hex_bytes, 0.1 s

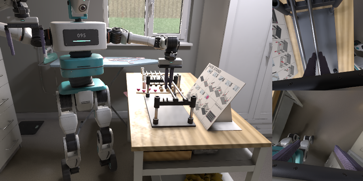R -539 188 993, 0 100 0, -93 0 -38, 128. L 195 397 1087, 0 100 1, -100 0 -7, 12. Base. Camera 553, 1 36 93, 100 -2 0

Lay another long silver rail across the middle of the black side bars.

8008008008008008000008017FE83B800800800FFB800800800
